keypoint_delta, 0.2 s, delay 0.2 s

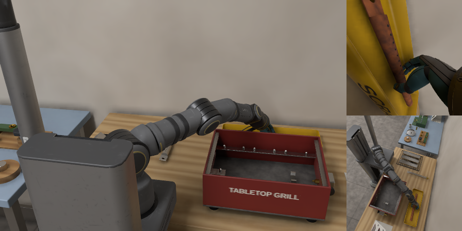R 362 782 1244, 54 84 -10, 21 -2 98, 37, tips 13 15 104, 20 66 106, 6 63 105. Base. Camera 1621, -2 47 88, 100 4 0

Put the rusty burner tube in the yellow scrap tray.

R489461504492503501495503491t500499500i501497500m500501500 B500500500
